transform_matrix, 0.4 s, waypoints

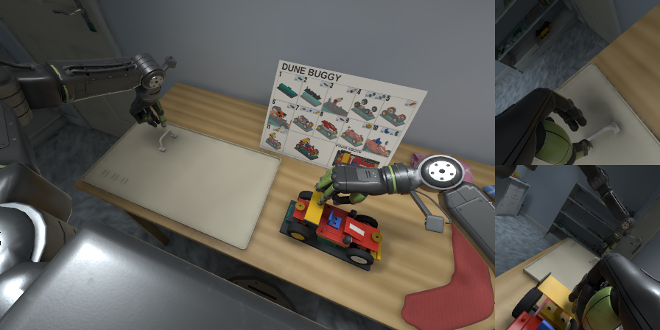R 369 -53 151, -17 40 -90, -14 89 43, 0, tips 21 44 80, 17 48 125, 6 43 75, -10 40 66, -22 39 60. L 476 513 108, -1 -20 -98, -3 -98 20, 18, tips 15 -30 124, 24 -63 126, 7 -64 125, -10 -40 66, -22 -39 60. Base. Head 22 55. Camera 90 29 625, 53 22 -82, 38 -93 0
right matrix: -0.975 -0.143 -0.171 0.369 -0.201 0.892 0.404 -0.053 0.095 0.429 -0.899 0.151; gripper: 0.000; thumb: 0.021 0.044 0.080; index: 0.017 0.048 0.125; middle: 0.006 0.043 0.075; ring: -0.010 0.040 0.066; little: -0.022 0.039 0.060
left matrix: 1.000 -0.026 -0.009 0.476 -0.027 -0.979 -0.201 0.513 -0.004 0.201 -0.980 0.108; gripper: 0.018; thumb: 0.015 -0.030 0.124; index: 0.024 -0.063 0.126; middle: 0.007 -0.064 0.125; ring: -0.010 -0.040 0.066; little: -0.022 -0.039 0.060
base: 0.000 0.000 0.000
head: 0.388 0.955

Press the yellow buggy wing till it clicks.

right matrix: -0.975 -0.141 -0.169 0.370 -0.200 0.892 0.405 -0.054 0.094 0.429 -0.898 0.151; middle: 0.006 0.044 0.075
left matrix: 1.000 -0.027 -0.010 0.475 -0.029 -0.979 -0.200 0.513 -0.004 0.200 -0.980 0.109; thumb: 0.015 -0.030 0.125; middle: 0.006 -0.064 0.126; little: -0.021 -0.039 0.060
